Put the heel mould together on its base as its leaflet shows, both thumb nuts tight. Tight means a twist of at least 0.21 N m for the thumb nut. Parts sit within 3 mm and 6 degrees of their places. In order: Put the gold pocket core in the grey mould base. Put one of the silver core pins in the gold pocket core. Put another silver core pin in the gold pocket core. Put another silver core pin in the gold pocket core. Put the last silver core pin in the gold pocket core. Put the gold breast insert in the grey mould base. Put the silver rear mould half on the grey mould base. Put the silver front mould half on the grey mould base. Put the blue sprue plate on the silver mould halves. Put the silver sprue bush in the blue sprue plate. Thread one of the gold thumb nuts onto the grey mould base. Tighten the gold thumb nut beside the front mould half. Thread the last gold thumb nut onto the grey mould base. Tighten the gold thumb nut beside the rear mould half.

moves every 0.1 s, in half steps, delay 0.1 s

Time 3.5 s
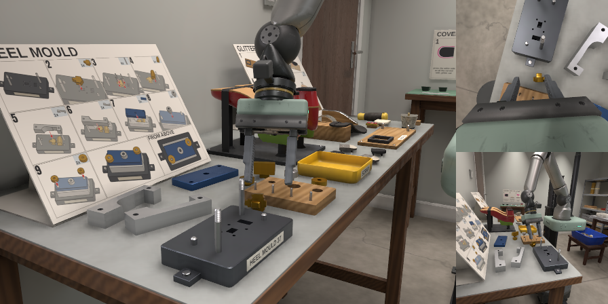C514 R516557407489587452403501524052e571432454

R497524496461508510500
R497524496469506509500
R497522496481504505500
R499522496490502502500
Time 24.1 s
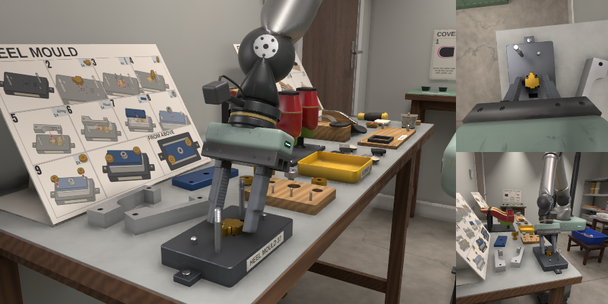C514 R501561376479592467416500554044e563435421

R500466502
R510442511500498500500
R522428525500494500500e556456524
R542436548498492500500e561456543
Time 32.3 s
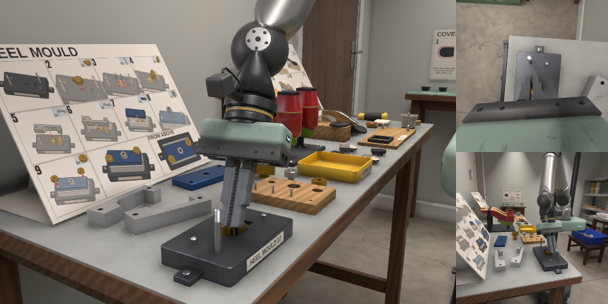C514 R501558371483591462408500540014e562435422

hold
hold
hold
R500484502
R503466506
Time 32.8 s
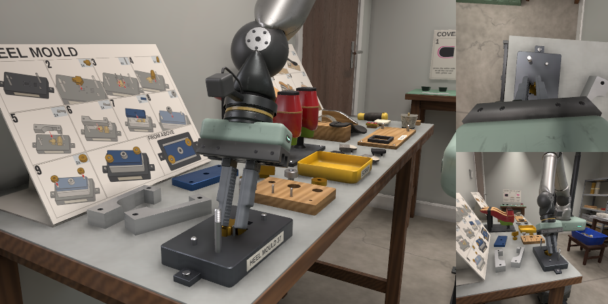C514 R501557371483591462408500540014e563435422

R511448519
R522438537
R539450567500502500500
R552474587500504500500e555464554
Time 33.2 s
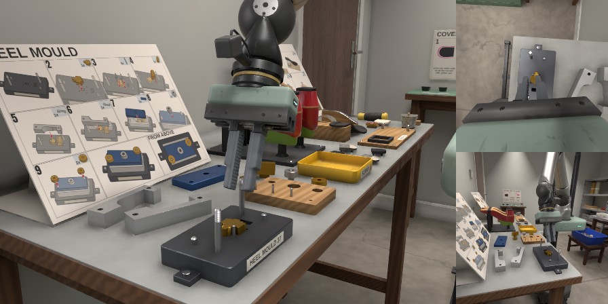C514 R507545380483591462409500540014e574426426

R556492601500504500500
R556498603500504498500
R558502600500504498500
R558504598
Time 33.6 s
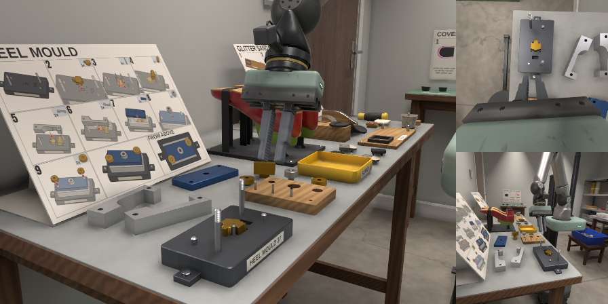C514 R519544402481591462410500544014e585420438

R549510583500502500500
R536520565
R520524535
R506522511
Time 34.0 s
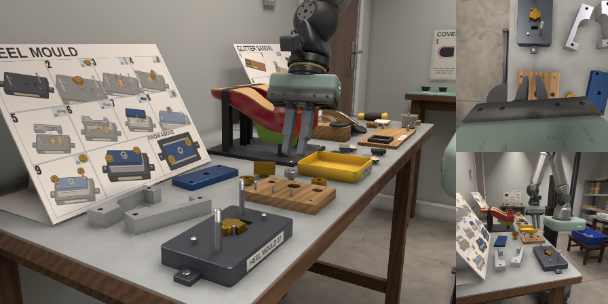C514 R527548416481591462410500545014e589420445

R502514500
hold
R500500500
hold
hold
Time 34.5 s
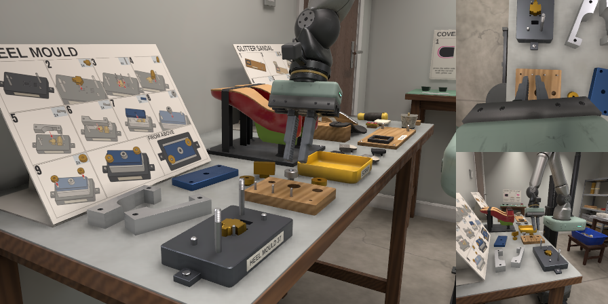C514 R528549416481591463410500544014e588420445

hold
hold
R497516492500502498504
R494532487e467520519
R489542483500500500500
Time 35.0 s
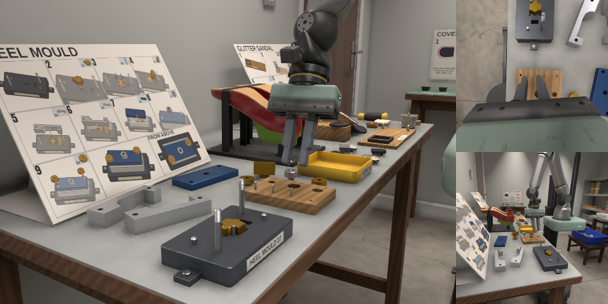C514 R527553415482591463411501545018e584423447

R491542483
R494532485
R495518493
R498508498
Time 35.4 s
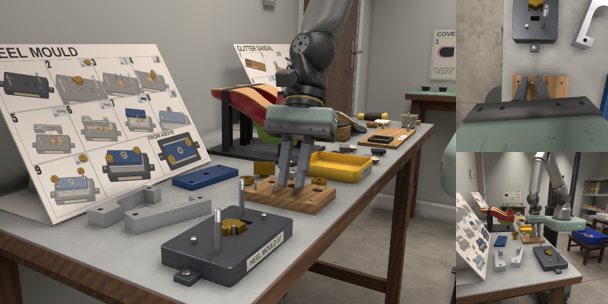C514 R525560412481591463411500545018e577427451

hold
hold
hold
R500500500500500500482
hold
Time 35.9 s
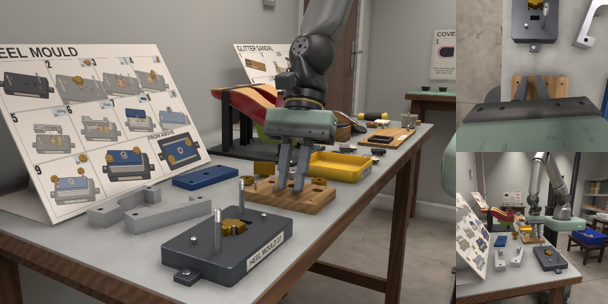C514 R525560412481591463411500545013e577428451

hold
hold
R500494500
R500484500
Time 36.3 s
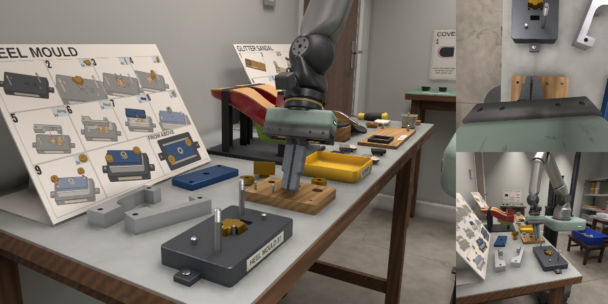C514 R525560412481591463411500545003e577427451

R500472498
R500462498
R491460481
R475462455
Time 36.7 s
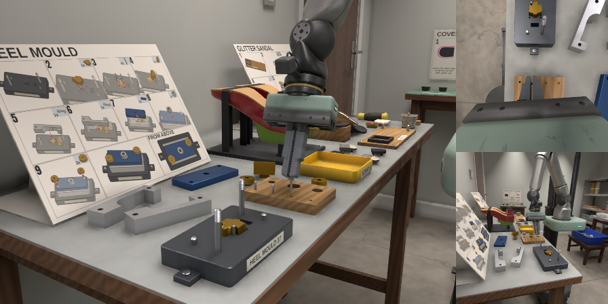C514 R524552410481591463411500545003e583423445

R461472429
R450482409
R446492401
R446496399
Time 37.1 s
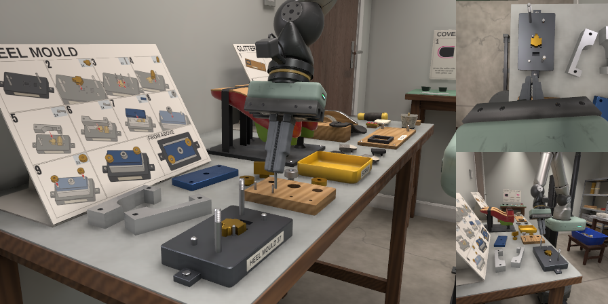C514 R514548392482591463411500545003e578424432

R452502412
R463512431e466524465
R477518457e471520482
R489518483e481514493
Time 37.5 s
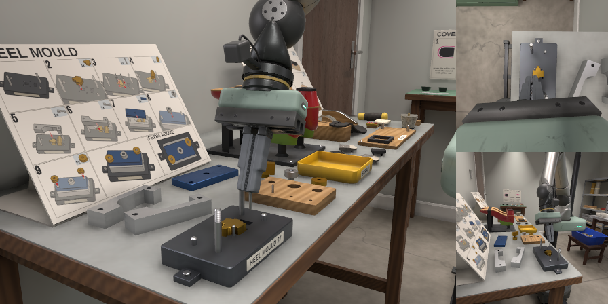C514 R506550376482591463411500545003e571428423

R497514496e488508500
Re494504503
hold
hold
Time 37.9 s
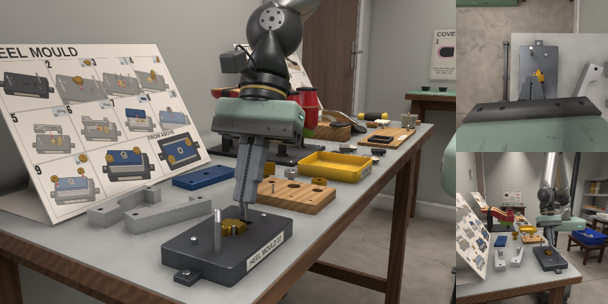C514 R506552376481591463411500545003e569429423

hold
R500500500
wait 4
R500502500
R500506500
R500510500
R500510500
R500510500
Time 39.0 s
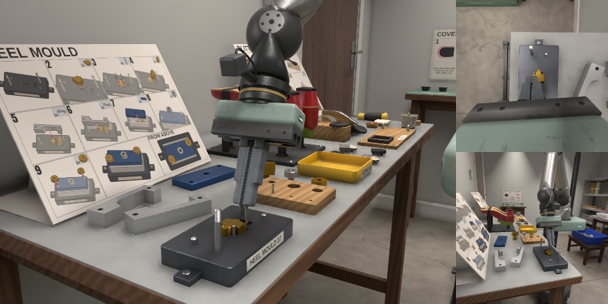C514 R506553376481591463411500545003e568430423

R500510500
R500510500
R500508500
R500508500
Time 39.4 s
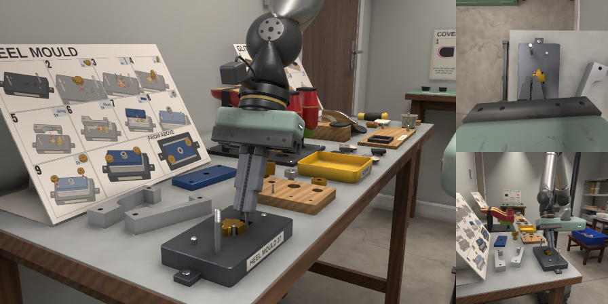C514 R506556376481591463411500545003e566432424

R500510500
R500510500
R500510500
R500508500
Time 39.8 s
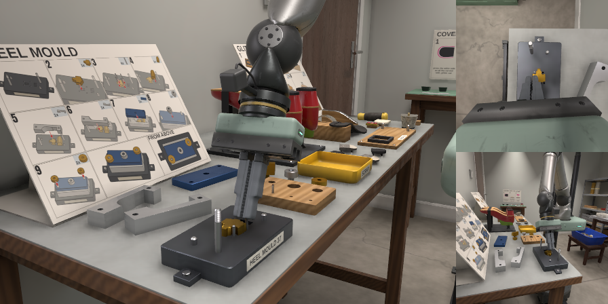C514 R506558376481591463411500545002e565433424

hold
hold
R500500500500500500511
hold
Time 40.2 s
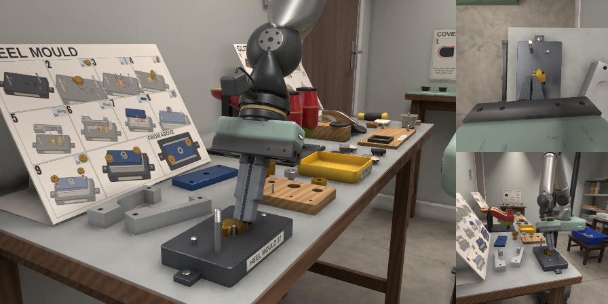C514 R506558376481591463411500545004e565433424

hold
hold
hold
hold
R500486500
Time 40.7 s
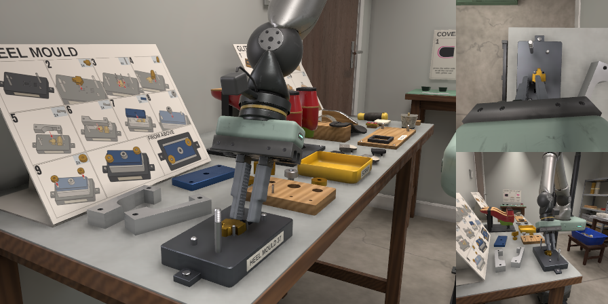C514 R506558376481591463411500545013e565433424

R500468502
R504446512
R508436525
R519450556500502500500
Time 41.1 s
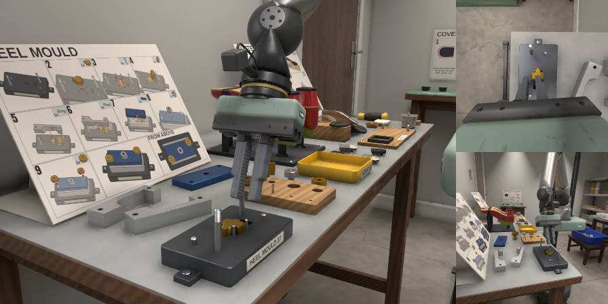C514 R506547379481591463411500545013e573427424

R529476585500504500500
R534492604498504500500e537480559
R539498611498504500500e536484561
R540502613e536486553
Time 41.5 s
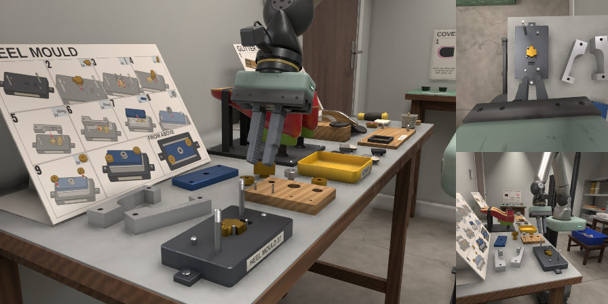C514 R514544400479590462412500548013e582421436

R536504606500502498500e531490544
R530510589e520496537
R522518565500502500500
R509524535
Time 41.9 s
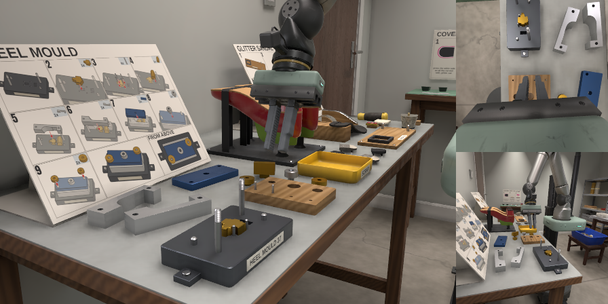C514 R521546420479590462413500549013e587421445

R501522508
R498514498
hold
hold
